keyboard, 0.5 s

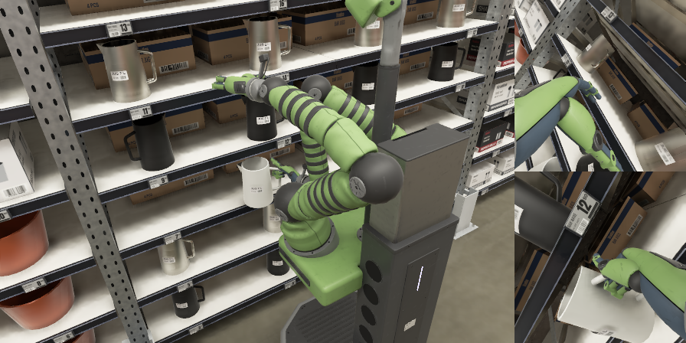R -29 803 1300, -99 4 10, 10 11 99, 0, tips 55 104 110, 22 40 62, 5 39 63. L -77 354 1165, 4 18 98, 100 -3 -4, 118, tips 15 27 141, 23 -110 144, 6 -110 144. Camera 1732, -4 52 85, 100 8 0

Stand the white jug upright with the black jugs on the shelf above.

R> a48 r39 s88 q8 L> s1
